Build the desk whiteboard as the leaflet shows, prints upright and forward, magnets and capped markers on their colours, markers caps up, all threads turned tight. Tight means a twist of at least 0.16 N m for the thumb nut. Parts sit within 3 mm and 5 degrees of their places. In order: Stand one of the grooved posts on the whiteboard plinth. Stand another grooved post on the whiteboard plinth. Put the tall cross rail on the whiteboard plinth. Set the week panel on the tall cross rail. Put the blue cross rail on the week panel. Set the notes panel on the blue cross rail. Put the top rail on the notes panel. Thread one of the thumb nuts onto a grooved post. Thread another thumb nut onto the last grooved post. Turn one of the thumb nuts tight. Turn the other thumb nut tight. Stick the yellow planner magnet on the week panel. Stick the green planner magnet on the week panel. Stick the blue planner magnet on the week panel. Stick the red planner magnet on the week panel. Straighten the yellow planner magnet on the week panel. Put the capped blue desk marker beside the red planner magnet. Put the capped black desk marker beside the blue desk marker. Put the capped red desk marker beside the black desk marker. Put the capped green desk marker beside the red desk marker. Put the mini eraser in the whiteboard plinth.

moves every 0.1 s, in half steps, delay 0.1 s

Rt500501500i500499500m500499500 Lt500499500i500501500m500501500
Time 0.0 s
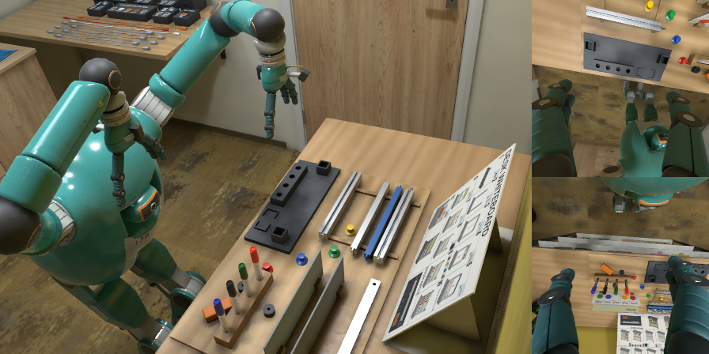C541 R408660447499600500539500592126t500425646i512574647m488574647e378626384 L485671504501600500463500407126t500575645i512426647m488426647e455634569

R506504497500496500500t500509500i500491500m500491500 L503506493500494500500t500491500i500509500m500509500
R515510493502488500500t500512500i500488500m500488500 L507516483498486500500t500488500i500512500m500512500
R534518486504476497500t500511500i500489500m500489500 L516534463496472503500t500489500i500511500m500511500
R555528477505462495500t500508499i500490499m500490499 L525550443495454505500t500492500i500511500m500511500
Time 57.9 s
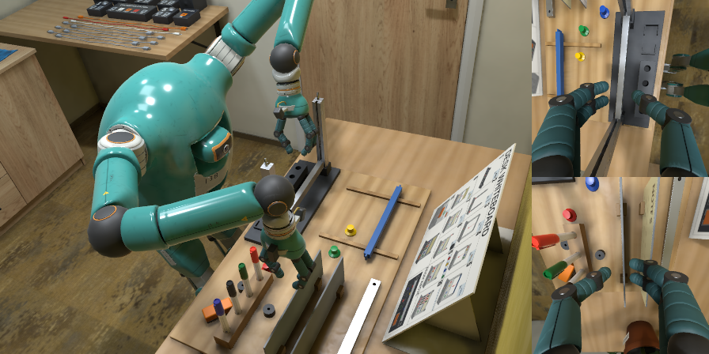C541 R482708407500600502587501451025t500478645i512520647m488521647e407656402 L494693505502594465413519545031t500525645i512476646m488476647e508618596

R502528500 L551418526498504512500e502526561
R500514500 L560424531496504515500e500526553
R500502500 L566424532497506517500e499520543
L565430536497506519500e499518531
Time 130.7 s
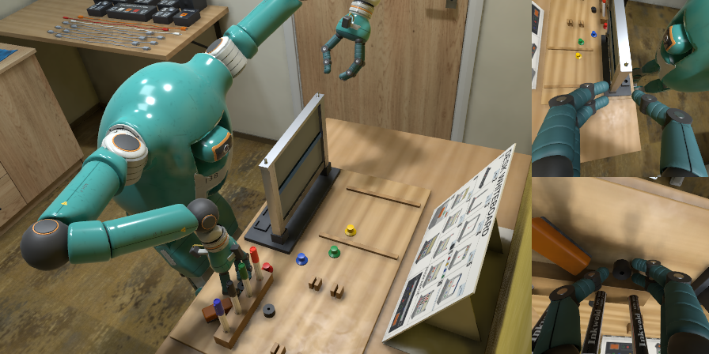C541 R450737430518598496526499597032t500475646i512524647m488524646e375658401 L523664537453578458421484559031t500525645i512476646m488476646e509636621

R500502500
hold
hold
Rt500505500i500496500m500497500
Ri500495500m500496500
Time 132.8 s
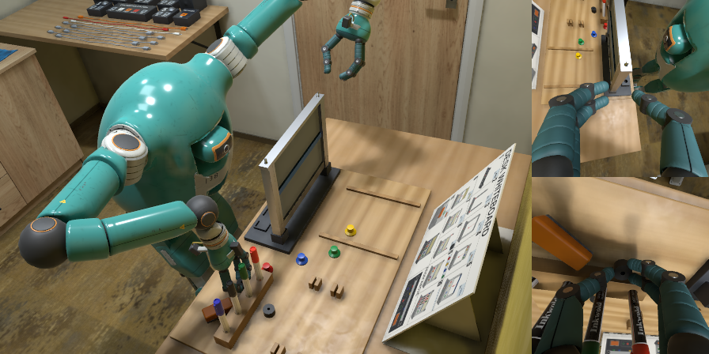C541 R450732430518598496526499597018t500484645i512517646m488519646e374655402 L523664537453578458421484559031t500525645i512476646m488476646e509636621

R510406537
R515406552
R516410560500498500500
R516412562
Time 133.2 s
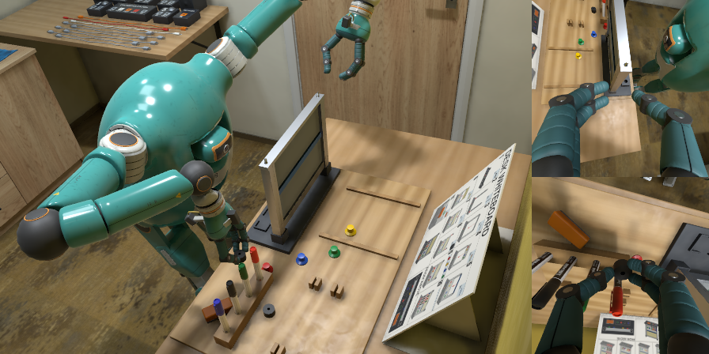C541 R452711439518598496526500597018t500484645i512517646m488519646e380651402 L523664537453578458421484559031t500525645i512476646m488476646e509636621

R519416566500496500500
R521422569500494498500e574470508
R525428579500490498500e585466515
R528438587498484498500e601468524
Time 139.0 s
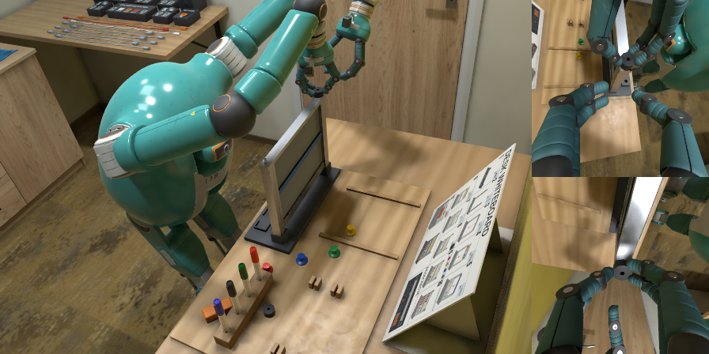C541 R509668524500598519403495522017t500483645i512516646m488518646e462640463 L523664537453578458421484559031t500525645i512476646m488476646e509636621

R500508500
R500500500
hold
hold
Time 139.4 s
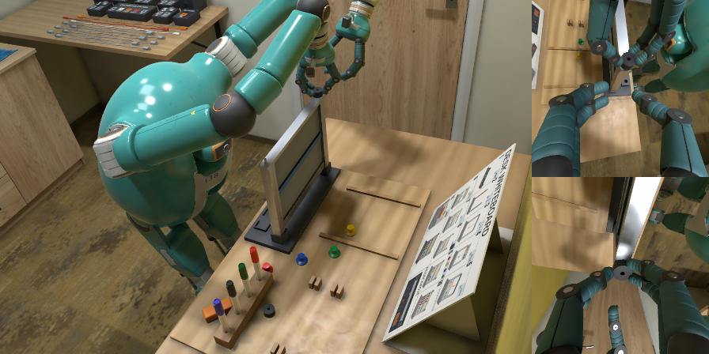C541 R509668524499598520403494522017t500483645i512516646m488518646e462640463 L523664537453578458421484559031t500525645i512476646m488476646e509636621

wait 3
Rt500510496i500493497m500491496
Rt500503499i500498499m500497499
Rt500499500i500501500m500501500
Rt500498500i500502500m500502500
Rt500497500i500503500m500503500
R502500500t500495500i500504500m500504500
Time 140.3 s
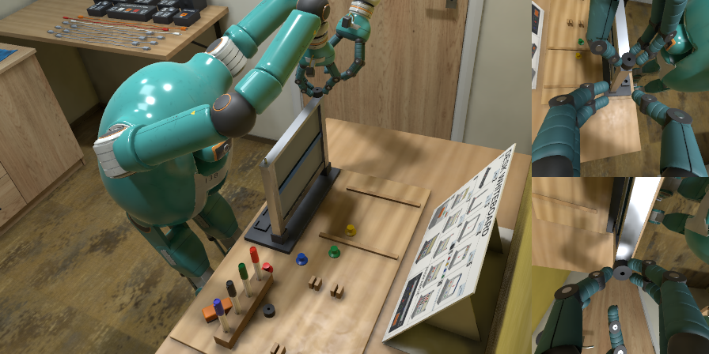C541 R509668525499598520403495522022t500481646i512518646m488521646e462640462 L523664537453578458421484559031t500525645i512476646m488476646e509636621

Rt500488500i500511500m500511500
R500500500t500490500i500509500m500508500
Rt500494500m500504500
hold
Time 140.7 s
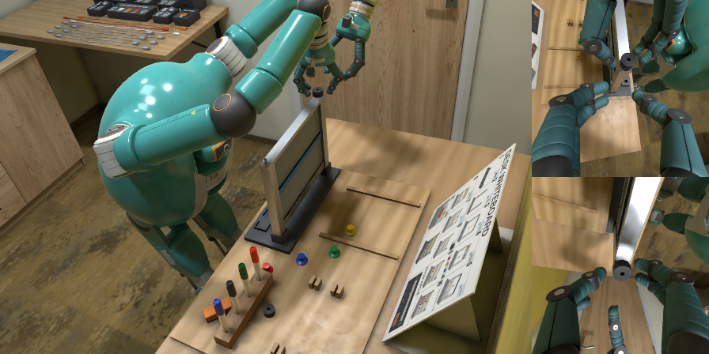C541 R509668524499598520403495522042t500470646i512528646m488529646e462640463 L523664537453578458421484559031t500525645i512476646m488476646e509636621

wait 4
R500496500
R500482500
R498468498500504502500
R492458487499520504500e488468500
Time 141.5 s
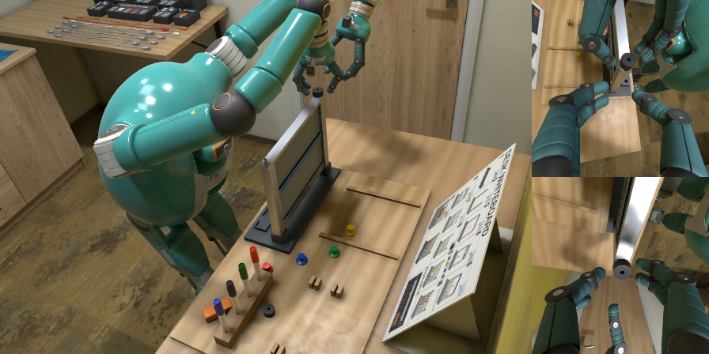C541 R509665524499598520403494522042t500470646i512529646m488529646e462638464 L523664537453578458421484559031t500525645i512476646m488476646e509636621

R488456476499538506500e477456485
R484466466499552508500e475462472 Le500500500
R481482460498560511500e478476465
R481492458498562512500e482488462
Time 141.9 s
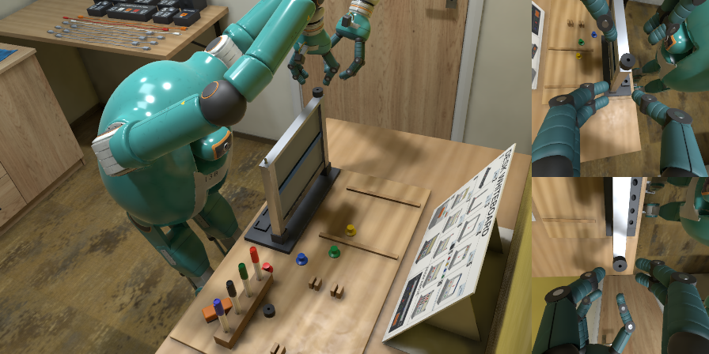C541 R506658519500598519415490552042t500470646i512529646m488529646e457631458 L523664537453578458421484559031t500525645i512476646m488476646e509636621

R479482461498560511500
R479490459498562512500
R479494459498562512500
R481496457498562511500e476488463
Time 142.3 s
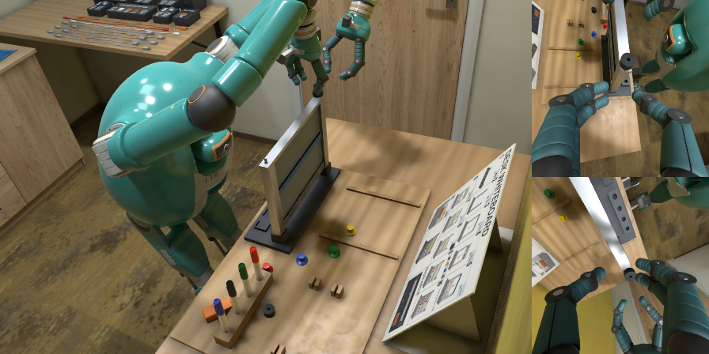C541 R501655510500598517449485585042t500470646i512529646m488529646e452628450 L523664537453578458421484559031t500525645i512476646m488476646e509636621

R484498454498562511500e472482466
R484502450498564511500
R483508448498564511500
R485514446500562510500
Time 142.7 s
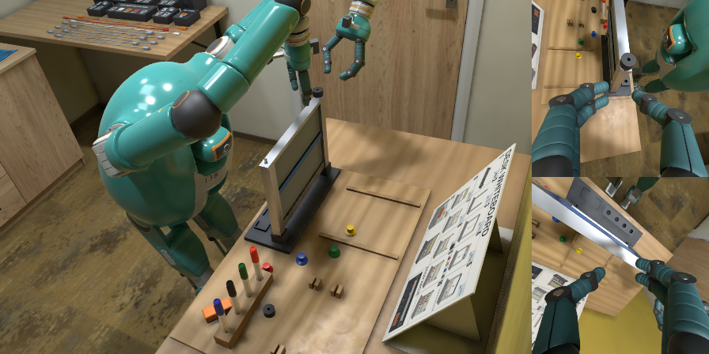C541 R497655499500599515496485599042t500470646i512529646m488529646e446626442 L523664537453578458421484559031t500525645i512476646m488476646e509636621

R487516443499562508500
R486520441497562509500e465498459
R488524439497562509500e463496461
R488526439497562509500e463502461
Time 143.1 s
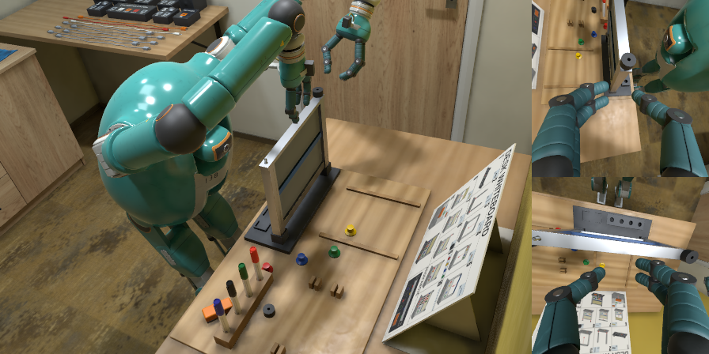C541 R494659486501599514543487589042t500470646i512529646m488529646e438626432 L523664537453578458421484559031t500525645i512476646m488476646e509636621

R488530437497562507500e464502463
R491534433497564507500
R491532431499564506500
R489540431499562506500
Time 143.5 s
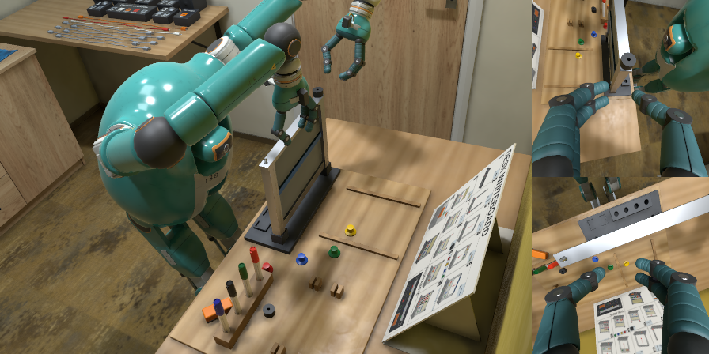C541 R492666472502599512580492559042t500470646i512529646m488529646e430628424 L523664537453578458421484559031t500525645i512476646m488476646e509636621

R489540433497562507500
R487540433497562507500e461506472
R485542432497562507500e461506474
R483544432497562505500e463518470
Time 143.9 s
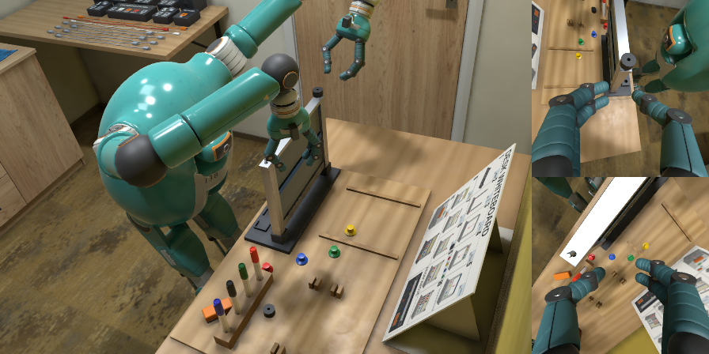C541 R489675457502600509599497515042t500470646i512529646m488529646e421630417 L523664537453578458421484559031t500525645i512476646m488476646e509636621

R483548430499564504500
R479546433499562504500
R475552431497562505500
R471554432497562505500
